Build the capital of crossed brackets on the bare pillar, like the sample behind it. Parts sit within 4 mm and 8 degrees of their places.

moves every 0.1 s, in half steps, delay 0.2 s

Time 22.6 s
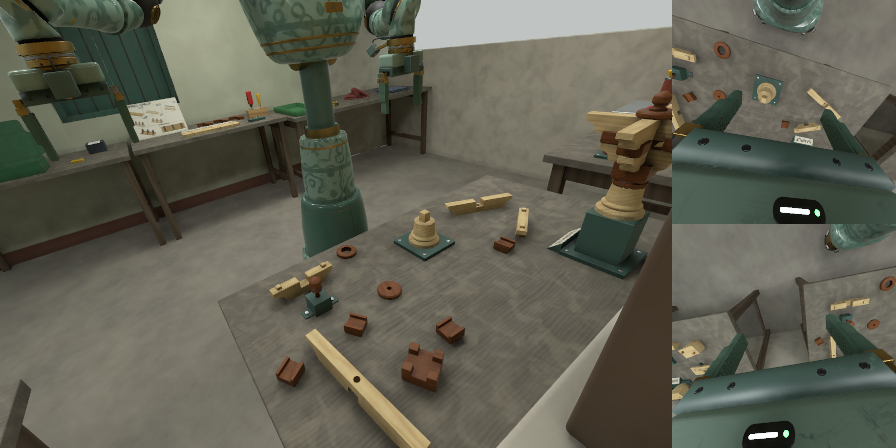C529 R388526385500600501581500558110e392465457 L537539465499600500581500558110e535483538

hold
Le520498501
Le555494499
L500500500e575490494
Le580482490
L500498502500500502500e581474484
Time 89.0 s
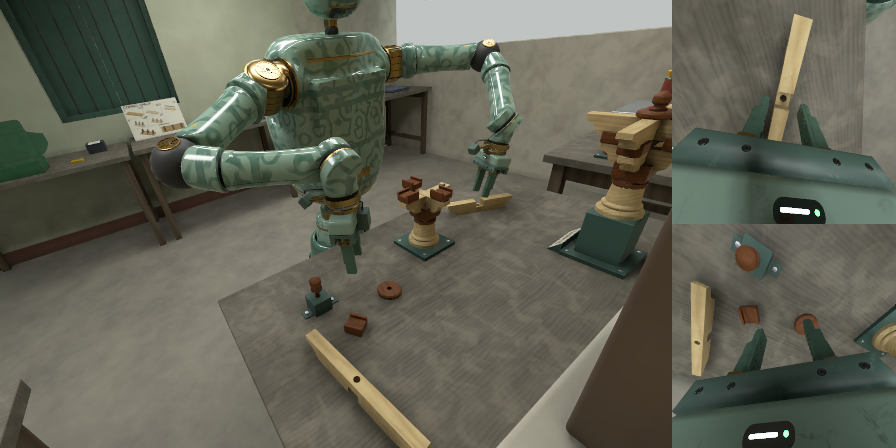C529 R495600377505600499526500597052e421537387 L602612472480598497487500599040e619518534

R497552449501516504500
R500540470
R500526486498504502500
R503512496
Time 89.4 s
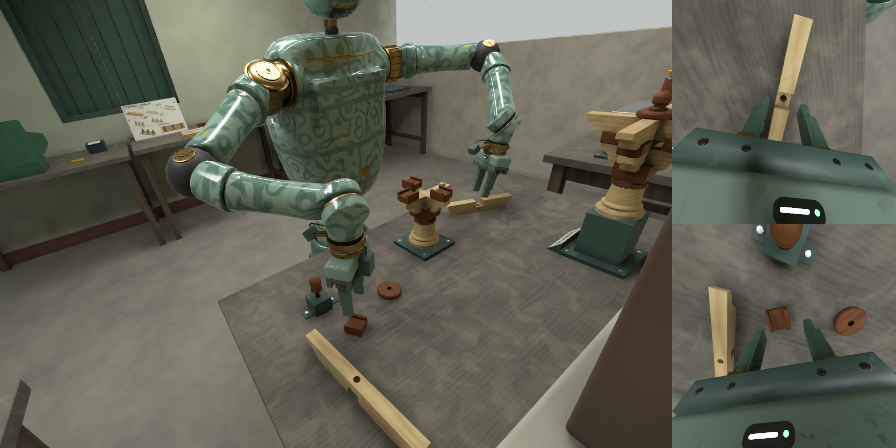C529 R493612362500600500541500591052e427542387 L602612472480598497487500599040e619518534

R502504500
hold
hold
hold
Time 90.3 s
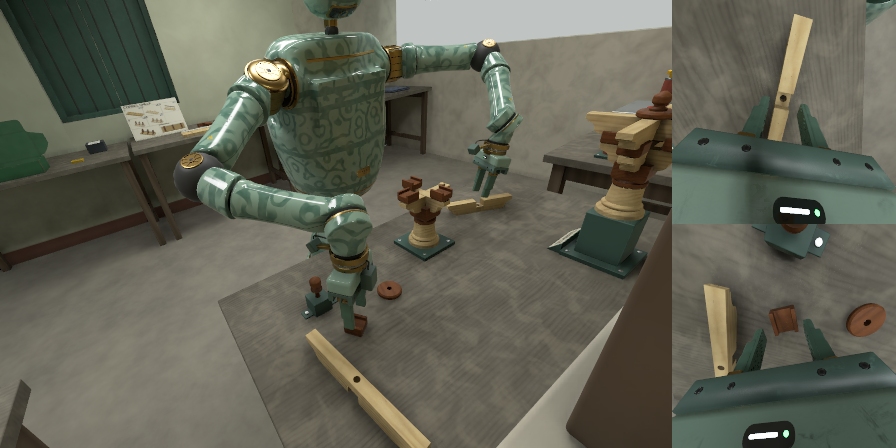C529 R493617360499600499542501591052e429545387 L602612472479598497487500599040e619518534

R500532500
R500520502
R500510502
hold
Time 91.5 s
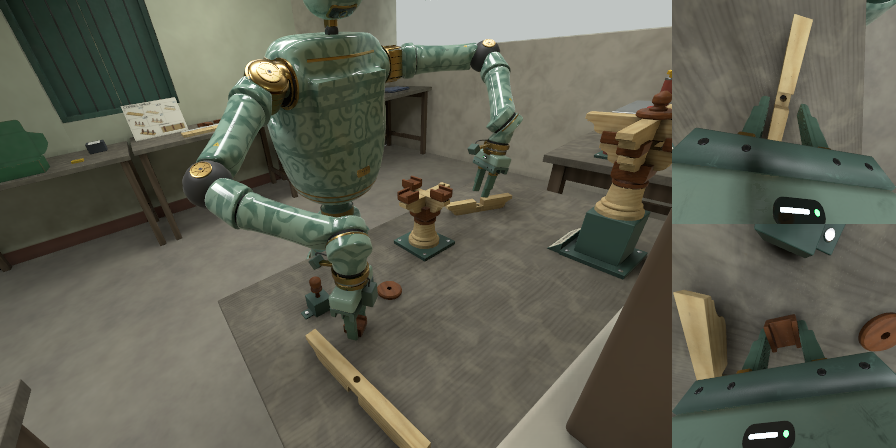C529 R493626360499600500542500591037e431549388 L602612472479598497487500599040e619518534

R522438517500492500500
R537422529500486500500
R547420539500482502500
R557428546500480502500
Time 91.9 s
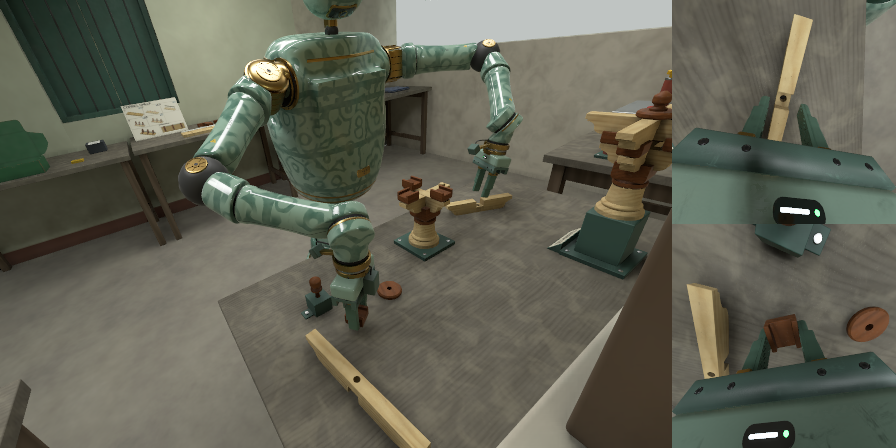C529 R496618362500600499540501592037e430546387 L602612472479598497487500599040e619518534

R562434551502478500500
R563438555502476500500
R565442559500476500500
R565448561500476500500
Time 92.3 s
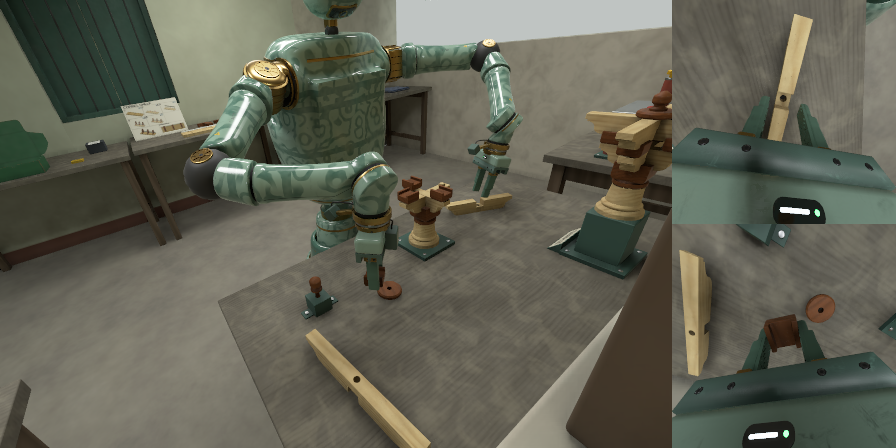C529 R507602372499600499526501596037e437542384 L602612472479598497487500599040e619518534

R564450563500476500500
R564452565500474500500
R564456569502474500500
R563458573502474500500
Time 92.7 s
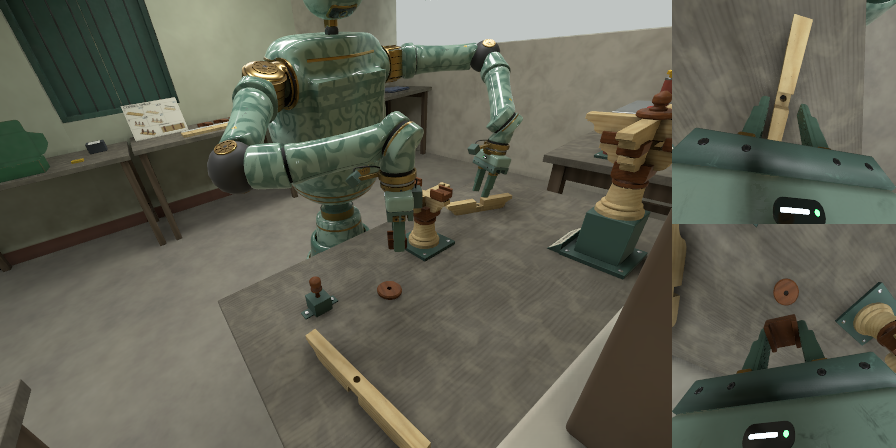C529 R521590385500600499508501600037e450540381 L602612472479598497487500599040e619518534

R561462575500472500500
R561464575500472500500e581488511
R560468579500474500500e582490517
R558472580500474500500e582486523
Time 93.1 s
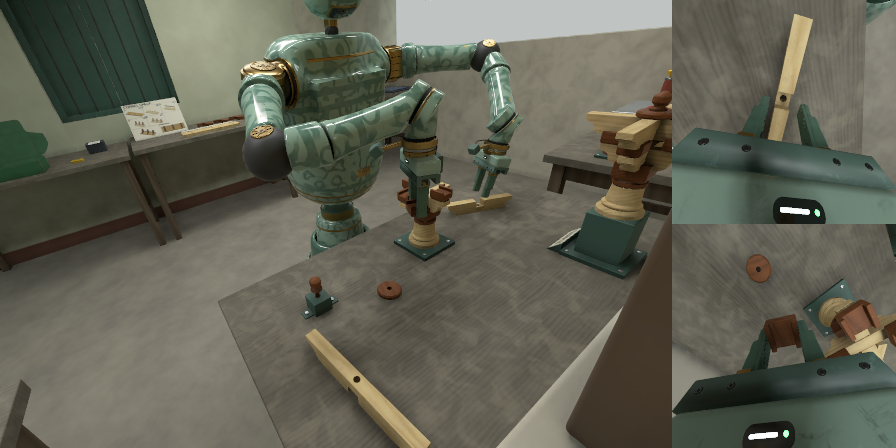C529 R535581401499600499487501599037e467535381 L602612472480598497487500599040e619518534

R558476582500472500500e581486529
R555484586502472498500e580492535
R553494588502472498500e575502542
R550506583500472500500e570510548
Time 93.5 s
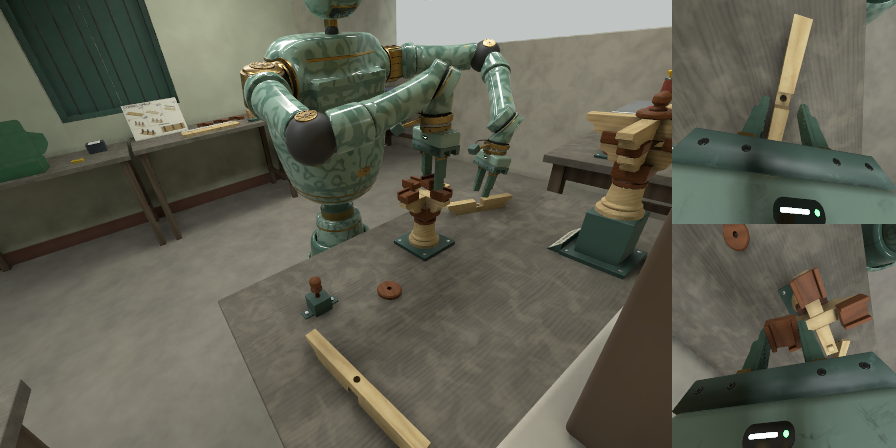C529 R548575419499600499467501594037e485532387 L602612472479598497487500599040e619518534

R539522570500478500500e555524546
R527536552500484498500
R514536528
R505528511
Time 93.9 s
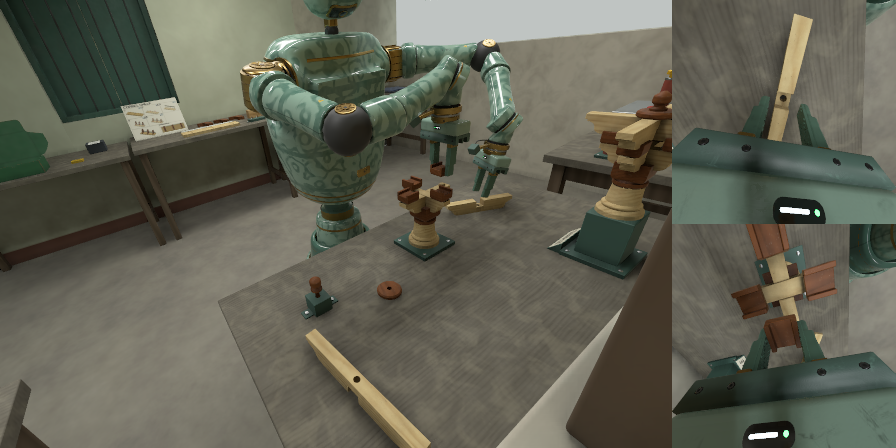C529 R559576436498600499449500586037e500534397 L602612472479598497487500599040e619518534

R500514502
R498504500500498500500
hold
R498498500500500500500
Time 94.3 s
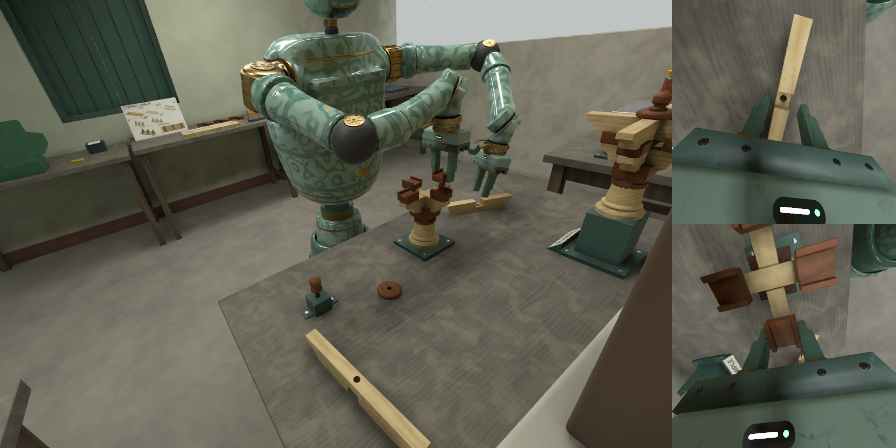C529 R561583440499600499446500584037e502539400 L602612472479598497487500599040e619518534

hold
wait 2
R500502502
R500504502
R500506502
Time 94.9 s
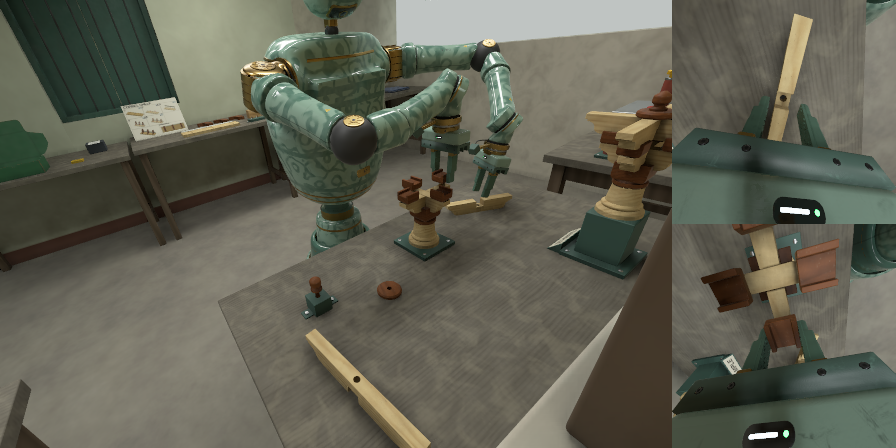C529 R560583440499600499446500584037e502539400 L602612472479598497487500599040e619518534

R500506502
R500508502
R498508500
R498508500
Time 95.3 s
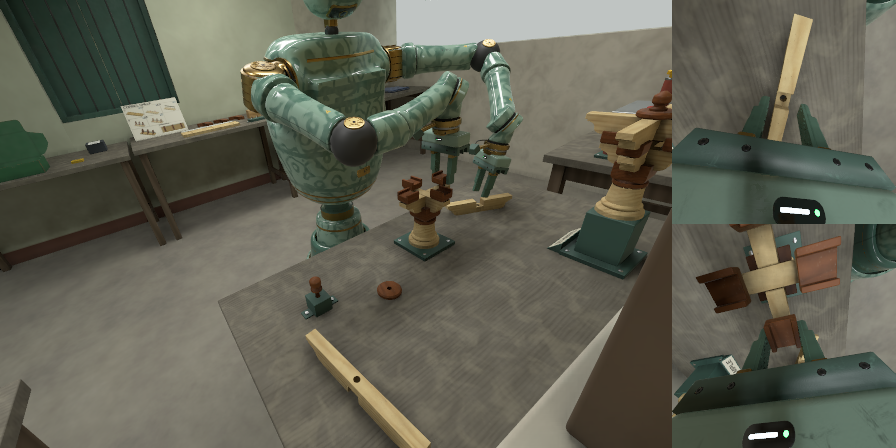C529 R561584440499600499446500584037e502540401 L602612472479598497487500599040e619518534

R498508500
hold
R500502500
hold
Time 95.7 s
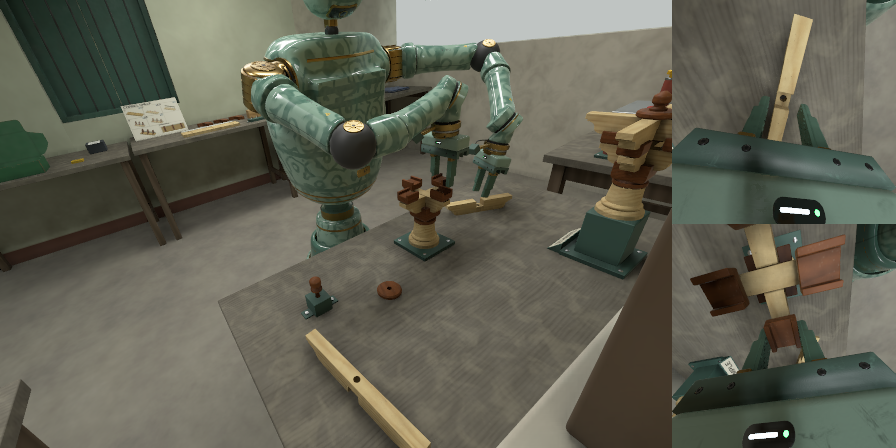C529 R560586440499600499446500584037e501542401 L602612472479598497487500599040e619518534

hold
L496506501
L494512501
L496514499
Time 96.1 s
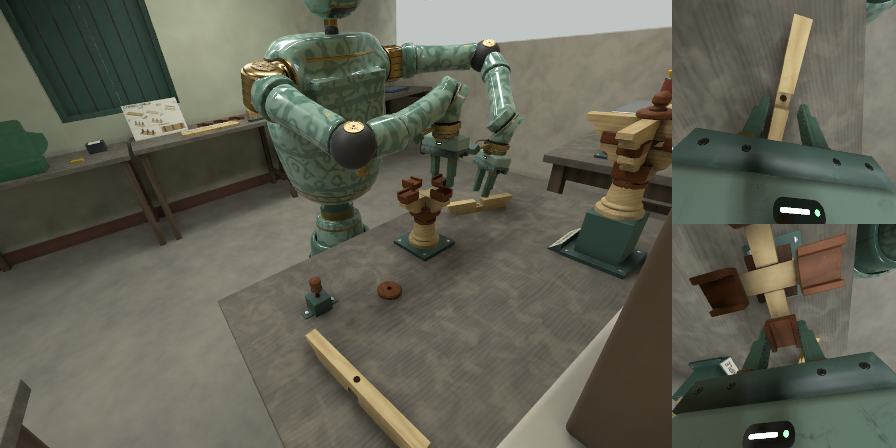C529 R560586440499600499446500584037e501542401 L602612472479598497487500599040e619518534

L498518500
L500538500
L500554500
L500550502
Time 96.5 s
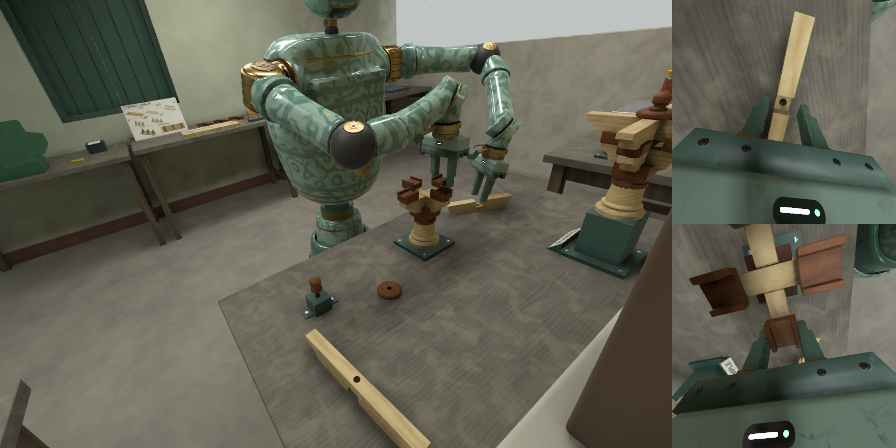C529 R560586440499600499446500584037e501542401 L601616472479598497487500599040e619520533

L500534502
L498516502
hold
hold
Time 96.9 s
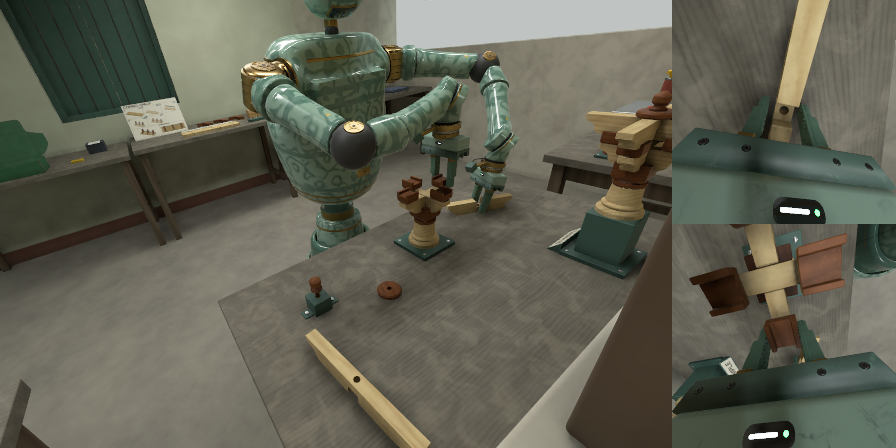C529 R560586440499600499446500584037e501542401 L601626472479598497487500599040e618526530

R500498502500500500510 L500498500502502500460
R500498502500500500509
L500500500500500500500
R498500500
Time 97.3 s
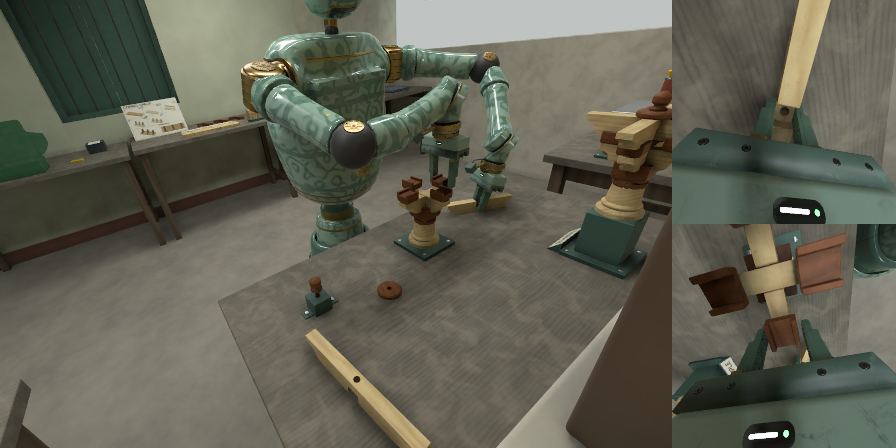C529 R561586440499600499446500584047e502542401 L601626472479598498488499599023e618527530

R498496500 L498496502
R498478500 L494480501500502500500
R494458497500502500500 L486460500500506500500
R470448482500512498500 L468438500500512500500
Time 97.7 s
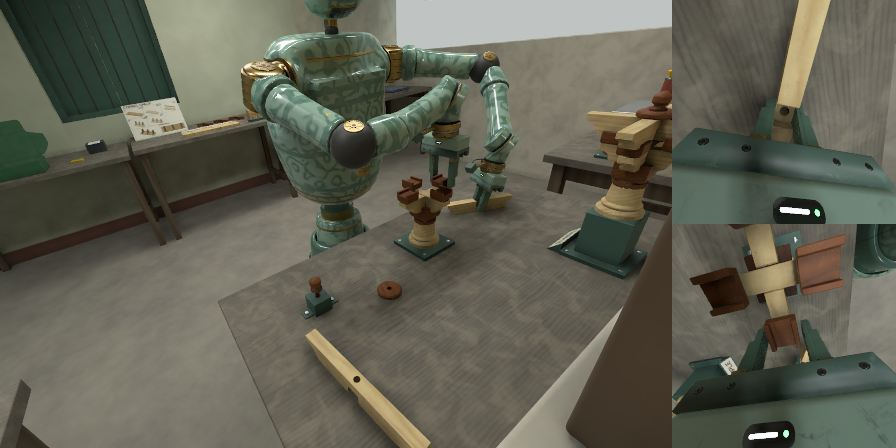C529 R560586440499600499446500584046e502541401 L601626472479598498488500599024e618527530

R444448462502520498500e450464449 L446424499500520500500
R424466446503528496500e425478444 L432420493500526500500e500450484
R418488437503532496500e405490443 L427422490500530500500
R416502432503534496500e393502452 L425424486502532500500
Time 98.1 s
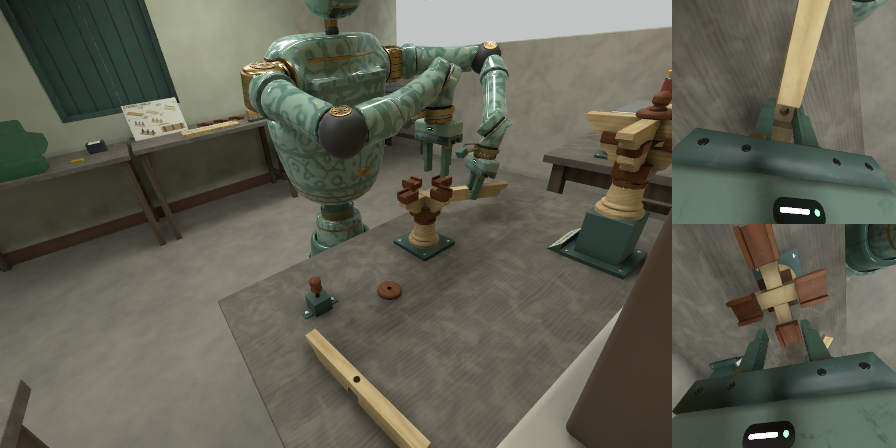C529 R553575434501600500455501589046e497534394 L592612472480598500500500600024e619520531

R416512430503534496497e388510461 L426428482502534500500
R419518427501534496500e385512471 L427430474500536502500
R423522423501536496500e385512483 L430432469500536502500
R428522422501536496500e388512493 L434434463500536500500
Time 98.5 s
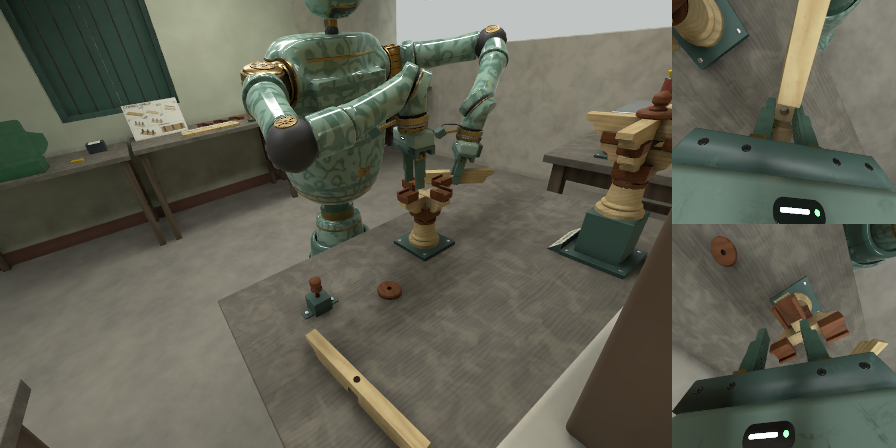C529 R535576419505600501479501598043e475533383 L576596468481598505524500597024e618509524

R430526420501534496500 L439438460500536500500
R434528419501534496500 L442444454502536502500
R438530417499534496497 L447448447500536502500
R441532416499534496500 L451454441500536500500
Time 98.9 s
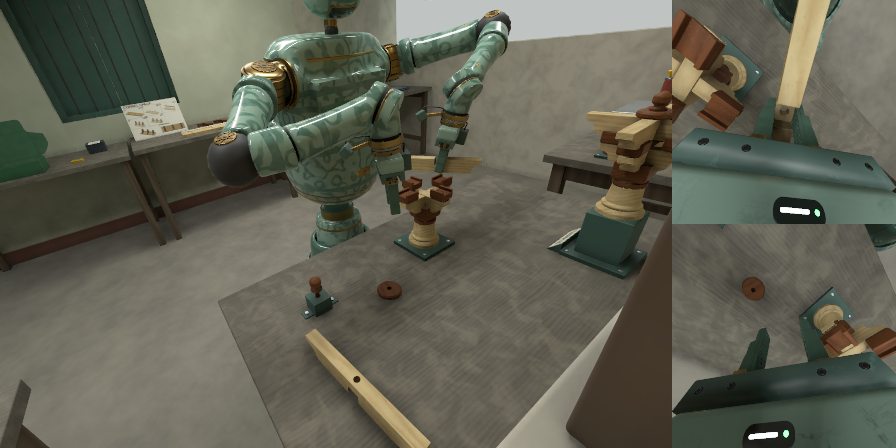C529 R520581401509600500506500600043e450536380 L563582459483598510550500587024e613501510

R443532414499534496500 L456460438500534500500
R447534410499532496500 L459472432500534500500
R451534409497532496500 L463484429498534500500
R453536409497534496500 L472508436498528500500
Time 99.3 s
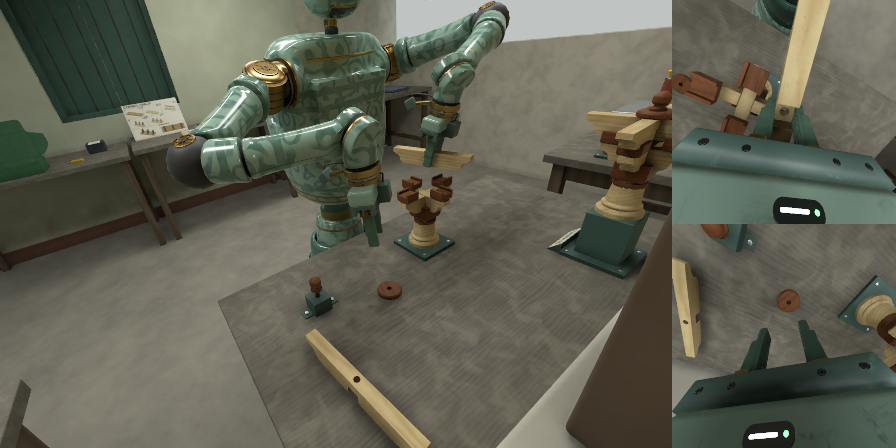C529 R507589382511599496531500595040e430536383 L552572446486598516571499570024e603496494

R456536407497534496500 L482526449498522500500
R460538408497532496500 L491532473498512500500
R464538406496532497500 L497528490498504500500
R466540405496532497500 L500516498
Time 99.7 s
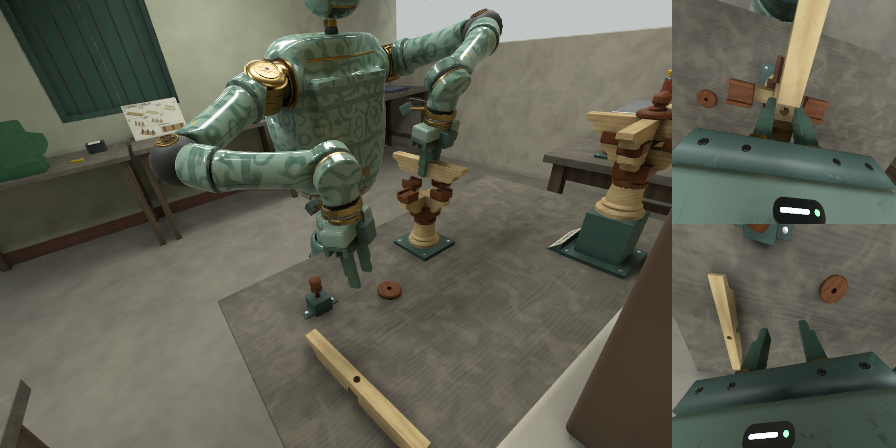C529 R497597361513599492554500584040e422535386 L547575433489598518584500555024e593500482

R468542407497530496500
R475540416496526497500
R481536431496522497500
R490528452496516497500
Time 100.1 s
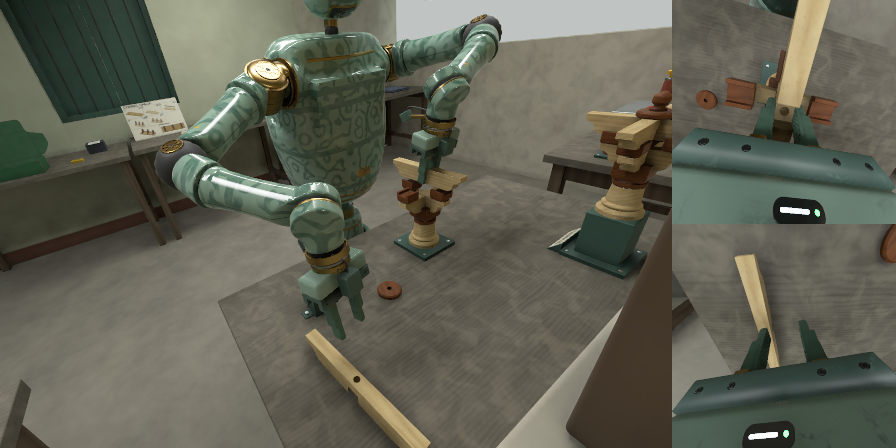C529 R490606341513598487572500570040e423538387 L547578432489598517584500554024e592503480

R495520473496510499500
R499510490
R502502498
hold
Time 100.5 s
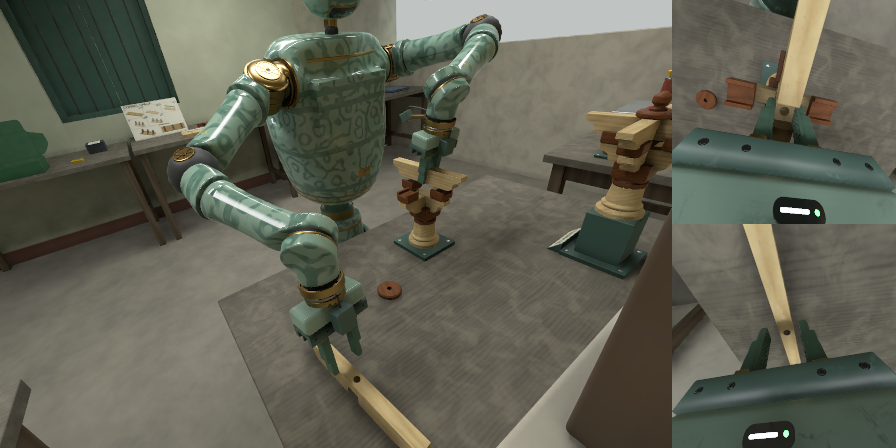C529 R487612331512598484579501562040e427542386 L547578432489598517584500554024e593503480

R502498502
R502500502
R502510502 L500502502
R502524502 L500504502
